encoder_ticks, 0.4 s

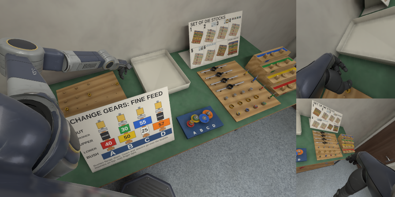R joints 79 80 -45 102 77 -100 13, 432 -401 451, 0 0 -100, 100 0 0, 96, tips 15 -12 123, 21 106 124, 4 106 125, -13 107 122, -28 104 102. L joints 54 82 -124 62 76 -22 33, 599 405 98, -1 0 -100, -99 -11 1, 14, tips 15 -26 124, 16 -67 125, 6 -44 74, -10 -40 66, -21 -39 59. Torso joints 740. Base. Head 24 56. Camera 99 28 739, 52 23 -83, 40 -92 0
2942,2955,1538,3209,2920,908,2194,96,15,-12,123,21,106,124,4,106,125,-13,107,122,-28,104,102,2665,2977,635,2758,2910,1803,2426,14,15,-26,124,16,-67,125,6,-44,74,-10,-40,66,-21,-39,59,740,0,0,2048,2316,2681

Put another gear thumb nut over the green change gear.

2942,2956,1538,3208,2920,908,2194,96,15,-12,123,21,106,124,4,106,125,-13,107,122,-28,104,102,2719,2917,653,2696,2949,1822,2321,14,15,-26,124,15,-67,125,6,-44,74,-10,-40,65,-21,-39,59,739,0,0,2048,2316,2680
